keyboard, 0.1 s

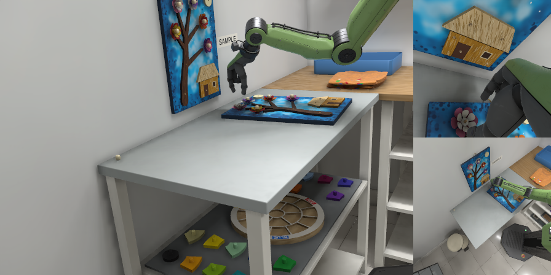R 82 289 1350, 0 100 -2, -49 2 87, 30, tips 15 15 125, 15 78 125, 6 43 74, -10 40 66. Base. Camera 379, -3 32 95, 100 10 0

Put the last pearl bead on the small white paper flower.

> x1 B 0 0 0.4
